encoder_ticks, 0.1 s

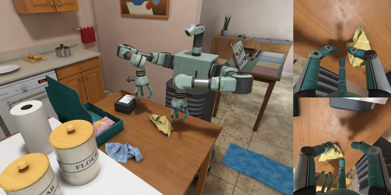R joints 112 42 -99 114 -102 100 49, 438 -166 148, 0 10 -99, -99 17 1, 55, tips 0 -36 147, 30 18 147, -31 18 147. L joints 105 29 -101 110 -109 100 28, 453 105 94, 0 0 -100, 94 -34 0, 30, tips 0 23 147, 20 -12 146, -20 -11 146. Torso joints 253. Base. Camera 1215 463 710, -69 -53 -50, -61 80 -1
3323,2530,919,3345,886,3186,2607,55,0,-36,147,30,18,147,-31,18,147,3248,2380,903,3294,805,3184,2362,30,0,23,147,20,-12,146,-20,-11,146,253,0,0,2048

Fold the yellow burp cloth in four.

3366,2532,892,3346,872,3241,2613,55,0,-36,147,31,18,147,-31,18,147,3211,2320,895,3266,786,3154,2443,30,0,23,147,20,-12,147,-20,-11,146,252,0,0,2048
